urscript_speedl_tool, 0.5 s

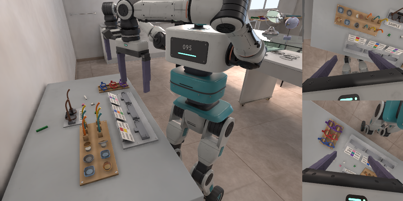R -208 286 1005, 0 100 0, 68 0 -74, 128. L -73 280 648, 0 100 0, -69 0 72, 128. Base. Camera 534, -2 48 88, 100 3 0

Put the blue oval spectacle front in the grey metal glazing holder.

speedl(in_tool([-0.017, -0.084, 0.004, -0.02, -0.08, 0.61]), a=5) # right
rq_move(0) # right
speedl(in_tool([0.000, 0.000, 0.000, 0.00, 0.00, 0.00]), a=5) # left
rq_move(0) # left
set_base([0.000, 0.000, 0.000])
